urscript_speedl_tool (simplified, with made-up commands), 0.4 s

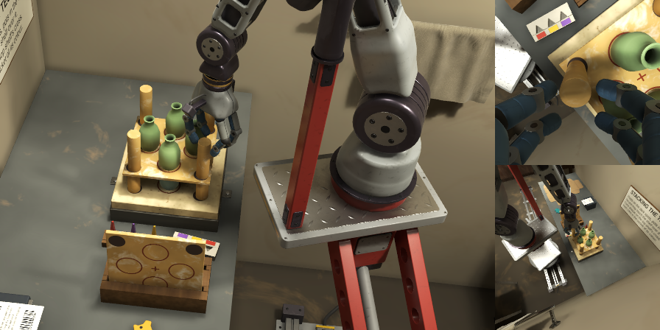R 22 1070 1139, -3 100 -4, -78 0 63, 36, tips 19 -27 147, 18 26 147, -18 25 146, -18 -25 146. Base. Camera 2054, 7 70 71, 100 -9 0

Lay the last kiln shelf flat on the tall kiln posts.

speedl(in_tool([0.031, 0.027, -0.114, -0.01, 0.00, 0.16]), a=5)
rq_move(185)
set_thumb([0.000, 0.003, 0.000])
set_index([0.000, -0.003, 0.000])
set_middle([0.000, -0.003, 0.000])
set_ring([0.000, 0.002, 0.000])
set_base([0.000, 0.000, 0.000])
